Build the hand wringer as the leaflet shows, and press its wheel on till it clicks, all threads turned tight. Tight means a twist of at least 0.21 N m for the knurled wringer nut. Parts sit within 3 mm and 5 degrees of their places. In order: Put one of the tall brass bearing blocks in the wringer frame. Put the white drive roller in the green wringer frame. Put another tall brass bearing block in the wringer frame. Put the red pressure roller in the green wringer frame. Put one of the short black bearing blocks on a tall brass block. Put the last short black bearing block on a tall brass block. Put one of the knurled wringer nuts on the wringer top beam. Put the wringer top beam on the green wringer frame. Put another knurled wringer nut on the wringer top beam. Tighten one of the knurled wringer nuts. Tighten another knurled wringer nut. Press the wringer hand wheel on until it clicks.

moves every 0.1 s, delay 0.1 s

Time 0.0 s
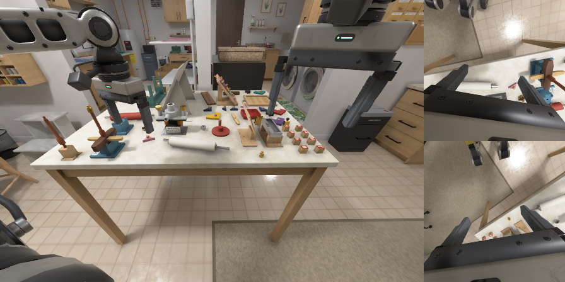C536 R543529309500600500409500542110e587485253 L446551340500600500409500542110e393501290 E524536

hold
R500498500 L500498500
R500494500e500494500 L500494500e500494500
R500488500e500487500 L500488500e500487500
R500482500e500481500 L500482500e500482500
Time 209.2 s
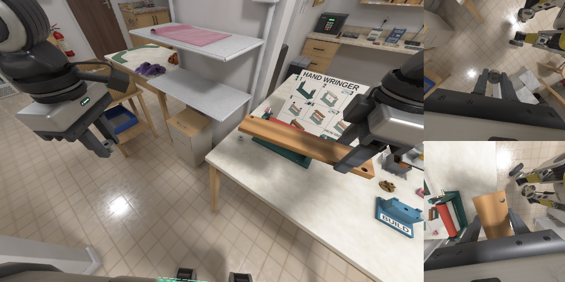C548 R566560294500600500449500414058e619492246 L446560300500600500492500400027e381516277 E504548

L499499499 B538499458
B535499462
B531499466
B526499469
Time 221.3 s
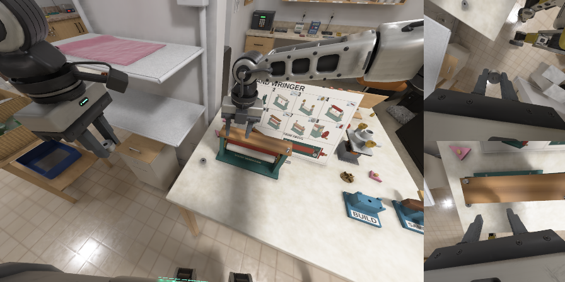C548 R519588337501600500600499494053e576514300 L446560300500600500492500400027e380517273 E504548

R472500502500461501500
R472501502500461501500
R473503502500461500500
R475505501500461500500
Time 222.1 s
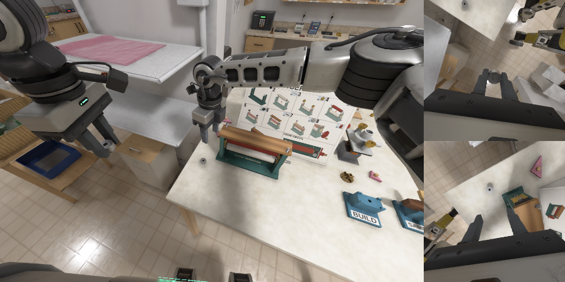C548 R498593339500600500544500590053e558523304 L446560300500600500492500400027e380517273 E504548

R488523501501461500500
R491525501500461500500
R493527501500461500500
R493528500500465500500
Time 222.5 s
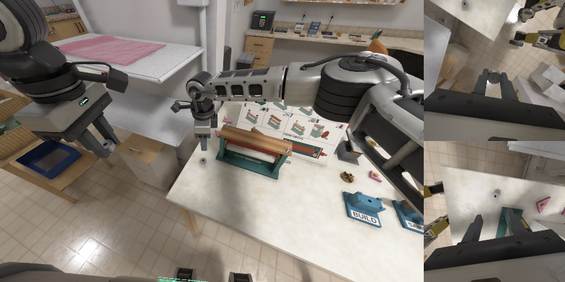C548 R493603339500600500487500599053e553531304 L446560300500600500492500400027e380517273 E504548

R495529500500476500500
R497526500500488501500
R499519500500496501500
R500511500500499500500
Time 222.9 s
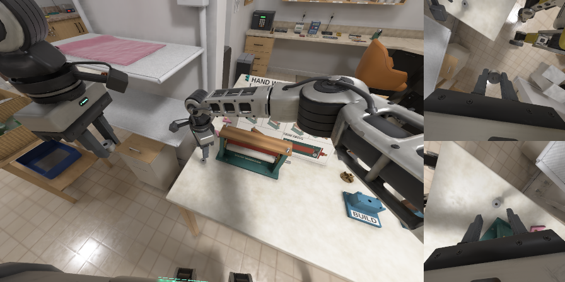C548 R492614339500600500457500590053e550537303 L446560300500600500492500400027e380517273 E504548

R500505500
hold
hold
hold
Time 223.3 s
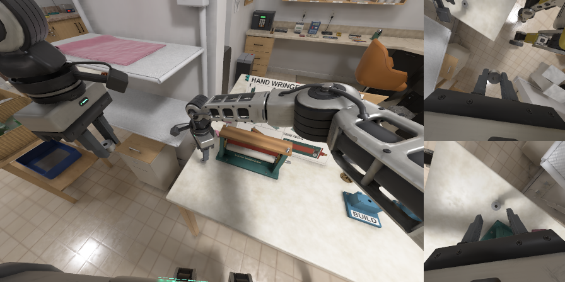C548 R491616339500600500457500590053e549538303 L446560300500600500492500400027e380517273 E504548

hold
R500508501500500500492
R500518502
R500525502
R501528503
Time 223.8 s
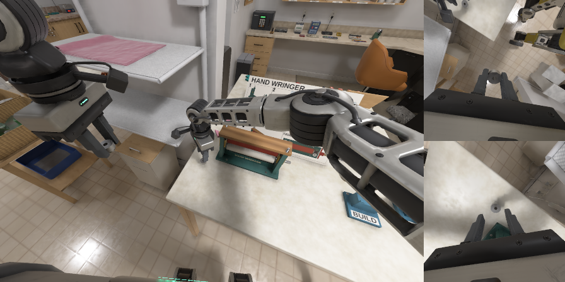C548 R492623340500600500457500590045e547542302 L446560300500600500492500400027e380517273 E504548

R500527501
R500522500
R500515500
R500510500
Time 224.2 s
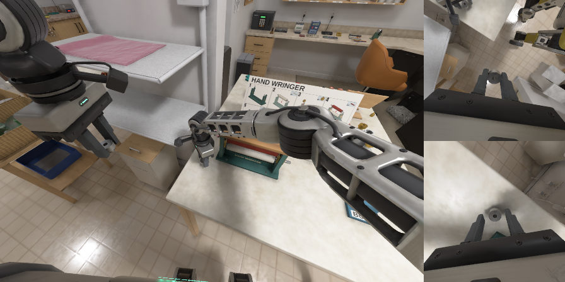C548 R492632340500600500457500590045e544549300 L446560300500600500492500400027e380517273 E504548

R500506500
hold
hold
R500499500500500500460
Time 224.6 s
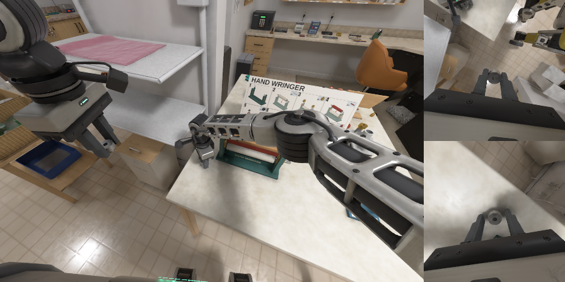C548 R492634340500600500457500590045e543550300 L446560300500600500492500400027e380517273 E504548

R500499500500500500460
R500500500500500500470
hold
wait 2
R500492500
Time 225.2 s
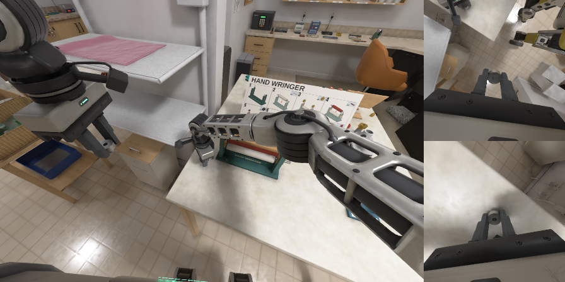C548 R492634340500600500457500590025e543550300 L446560300500600500492500400027e380517273 E504548

R501482500
R504470499e513476508
R509463495500498500500 L501500501
R525465487500490500500 L507502506
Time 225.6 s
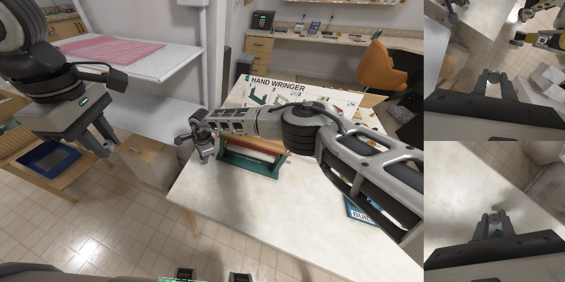C548 R493624340500600500457500590025e549540303 L446560300501600500492500400027e380517273 E504548

R541471478500482500500 L515505512
R551475473499478500500 L528510522
R554476472499477500500 L538514531
R555477474499477500500 L542516536
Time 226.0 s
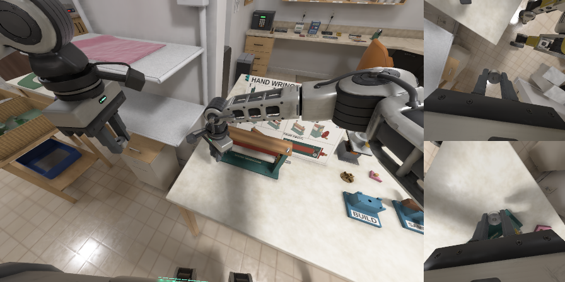C548 R510612330500600501435499576025e575529301 L454563307500600499492500400027e389515285 E504548

R556476477499477499500 L543515537
R557474484499476499500 L543515536
R558473492499476499500 L544516537e543501531
R558472501499476500500 L544516537
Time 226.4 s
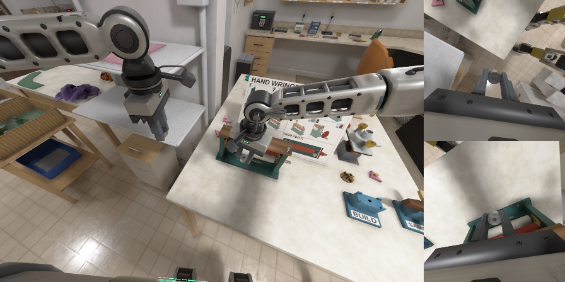C548 R534601322500600501413499549025e598521290 L473570323500600499492499400027e407515301 E504548

R557472507499477500500 L543516537
R552474510500479500500e529490471 L543516537
R545477510500482499500 L543516537
R532483508500487499500 L544515537
